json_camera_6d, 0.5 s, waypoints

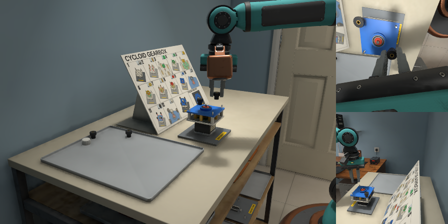R 157 -62 932, 0 95 32, 99 5 -16, 20. Base. Camera 399, 0 -95 -32
{"arm": {"position": [0.157, -0.062, 0.932], "rotation": [0.166, -0.314, 0.935, 0.986, 0.055, -0.157], "gripper": 0.020}, "base": [0.000, 0.000, 0.000]}

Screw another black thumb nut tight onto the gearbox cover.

{"arm": {"position": [0.184, -0.052, 0.975], "rotation": [0.045, -0.321, 0.946, 0.999, 0.016, -0.042], "gripper": 0.000}, "base": [0.000, 0.000, 0.000]}
